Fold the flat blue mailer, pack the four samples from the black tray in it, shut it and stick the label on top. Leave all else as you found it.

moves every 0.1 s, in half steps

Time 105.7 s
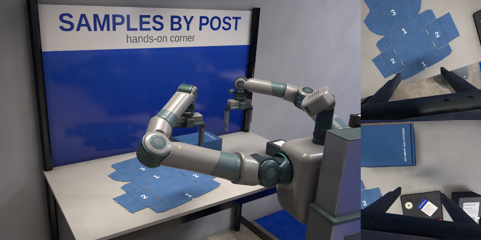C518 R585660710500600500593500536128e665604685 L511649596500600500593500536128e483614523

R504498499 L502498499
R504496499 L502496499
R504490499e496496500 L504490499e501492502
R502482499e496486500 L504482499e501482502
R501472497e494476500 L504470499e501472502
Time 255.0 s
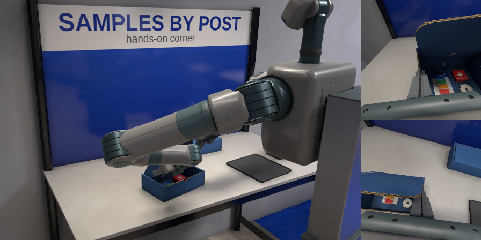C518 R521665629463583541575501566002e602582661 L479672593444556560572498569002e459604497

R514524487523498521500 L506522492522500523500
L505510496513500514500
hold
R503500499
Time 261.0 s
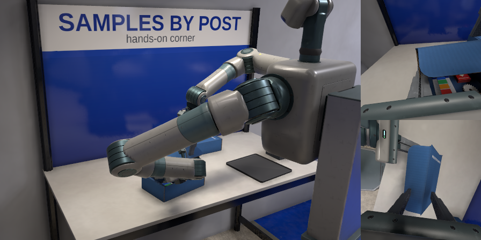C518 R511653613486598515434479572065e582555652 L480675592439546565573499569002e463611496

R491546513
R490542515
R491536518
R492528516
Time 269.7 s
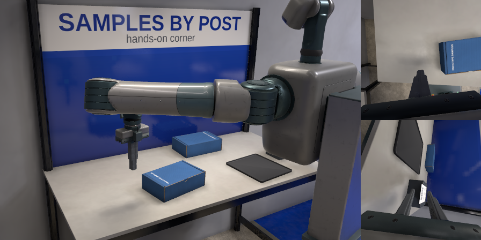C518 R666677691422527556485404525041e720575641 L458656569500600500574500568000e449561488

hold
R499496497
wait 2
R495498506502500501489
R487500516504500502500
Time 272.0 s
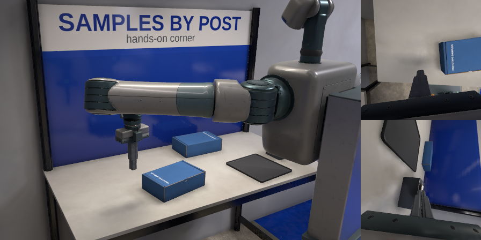C518 R660675700421523557487403521000e717577642 L458656569500600500574500568000e449561488

R498422487
R486422484
R461438471500498500500
R435456457502496501500
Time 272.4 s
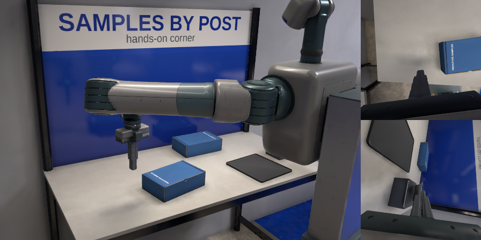C518 R659663697421523557487403521000e724567638 L458655569500600500574500568000e449561488

R407474440
R388488430502494501500
R377494424
R373498423502494501500
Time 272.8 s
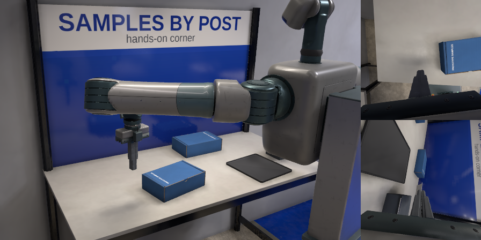C518 R642661687420522555487403520000e724566638 L458656569500600500574500568000e449561488

R372498422502494501500
R372498422500494500500
R372498422500494500500
R373498423500494500500
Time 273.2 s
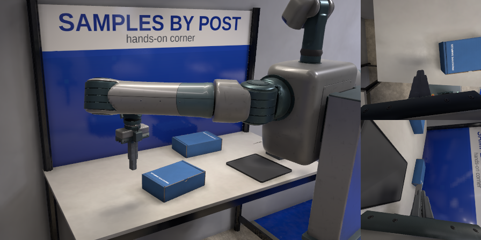C518 R621661675418522553487403519000e719573642 L458656569500600500574500568000e449561488

R373500423502494501500e444562538
R373498423501494503500e433566542
R372498422501494503500
R372498422500494500500
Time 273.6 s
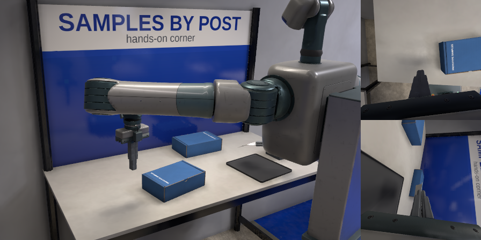C518 R600661663417521551487403518000e709583648 L458656569500600500574500568000e449561488

R372498422500494500500
R373498423500494500500e405580531
R373498423e394582530
R373498423502494501500e384580527
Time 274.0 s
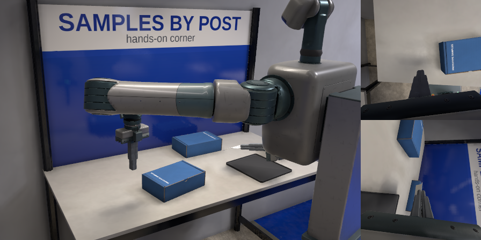C518 R579661650415521549486403518000e694596653 L458656569500600500574500568000e449561488

R373498423e379582520
R375498423502494501500e374578513
R375498423e371576505
R375498423500496500500e366572498 L503498499
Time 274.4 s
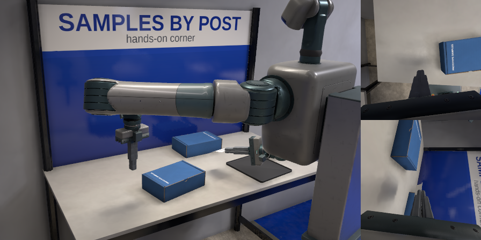C518 R558661638414520546486402517000e674610656 L458656569500600500574500568000e449561488

R373498423500496500500e363568489 L510500512
R373498423500494500500e363562485 L519502528
R375498423e363556478 L535506554
R376498426502494501500e364550472 L551508579
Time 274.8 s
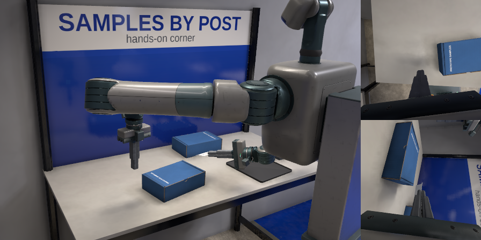C518 R537661626413520544486402516000e651621653 L460656572500600500574500568000e450561493

R378502423e366546464 L564510599500502500500
R382504420e370544455 L569510610
R391510418497498501500e378542448 L571510614
R406520421496498498500e394540444 L571510614
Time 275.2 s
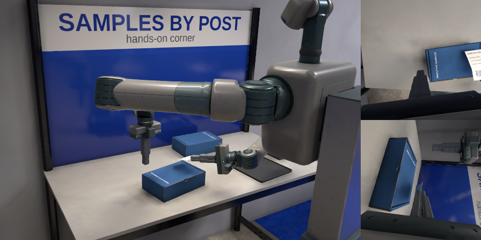C518 R516662613412519543486402515000e630629646 L470658590500600499574500567000e453563511

R430532436495498497500e421532452 L572512612
R454542454494498495500e449524464 L572514612
R479550475491500491500 L573524606
R495552488489500490500 L574536595
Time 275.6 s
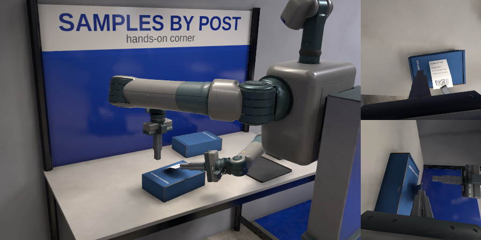C518 R506668604412523542483403518000e619634639 L482661608500600499574501567000e460566531

R502544496491500491500 L567552575e552542586
R504532497494500495500 L554564556e546546567
R504518497 L535570532e535546545
L518566516
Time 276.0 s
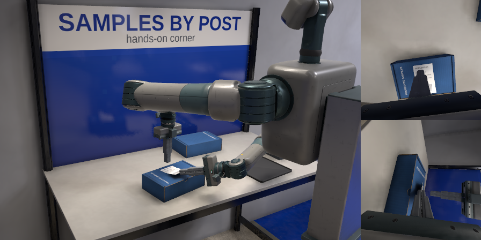C518 R507675604413528541480405522000e619635638 L491671619500600499574501567000e468573543

R501500498498498499500 L507556504
R501498498 L503542499
L503528499
R501498498500500500500 L503516499
